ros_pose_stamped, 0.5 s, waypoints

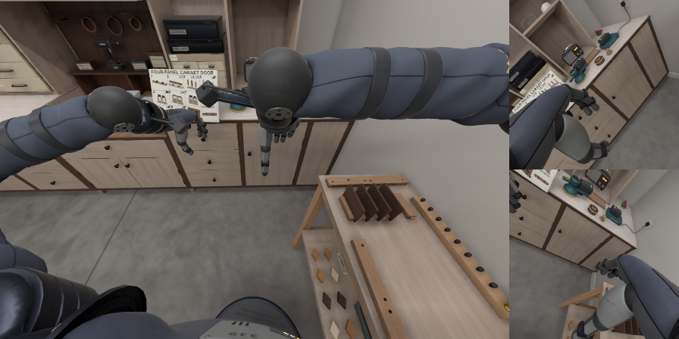R 439 47 343, 0 0 -100, 100 0 0, 96, tips 15 -12 123, 21 106 124, 4 106 125, -13 107 122, -28 104 102. L 485 268 304, 20 -3 -98, -97 14 -21, 51, tips 15 -14 124, 24 -80 125, 6 -80 125, -10 -40 66, -22 -39 60. Base. Head 12 47. Camera 128 17 617, 67 14 -73, 21 -98 0
right_pose: {position: {x: 0.4389, y: 0.0474, z: 0.3433}, orientation: {x: -0.707, y: -0.707, z: 0.000, w: 0.000}}
right_gripper: {position: 0.0960}
right_thumb: {thumb_x: 0.0149, thumb_y: -0.0120, thumb_z: 0.1231}
right_index: {index_x: 0.0211, index_y: 0.1056, index_z: 0.1242}
right_middle: {middle_x: 0.0039, middle_y: 0.1063, middle_z: 0.1253}
right_ring: {ring_x: -0.0126, ring_y: 0.1067, ring_z: 0.1216}
right_little: {little_x: -0.0282, little_y: 0.1043, little_z: 0.1022}
left_pose: {position: {x: 0.4854, y: 0.2683, z: 0.3038}, orientation: {x: -0.651, y: 0.752, z: -0.078, w: 0.069}}
left_gripper: {position: 0.0514}
left_thumb: {thumb_x: 0.0153, thumb_y: -0.0137, thumb_z: 0.1240}
left_index: {index_x: 0.0238, index_y: -0.0802, index_z: 0.1254}
left_middle: {middle_x: 0.0064, middle_y: -0.0799, middle_z: 0.1251}
left_ring: {ring_x: -0.0096, ring_y: -0.0400, ring_z: 0.0664}
left_little: {little_x: -0.0217, little_y: -0.0389, little_z: 0.0596}
base: {forward: 0.0000, left: 0.0000, turn_left: 0.000}
head: {pan: 0.209, tilt: 0.821}

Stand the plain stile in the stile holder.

right_pose: {position: {x: 0.4382, y: 0.0479, z: 0.3435}, orientation: {x: -0.707, y: -0.707, z: 0.000, w: 0.000}}
left_gripper: {position: 0.0515}
left_thumb: {thumb_x: 0.0145, thumb_y: -0.0143, thumb_z: 0.1240}
left_index: {index_x: 0.0238, index_y: -0.0801, index_z: 0.1252}
left_middle: {middle_x: 0.0063, middle_y: -0.0802, middle_z: 0.1251}
left_little: {little_x: -0.0215, little_y: -0.0389, little_z: 0.0597}
base: {forward: 0.0000, left: 0.0000, turn_left: -0.301}
head: {pan: 0.211, tilt: 0.820}
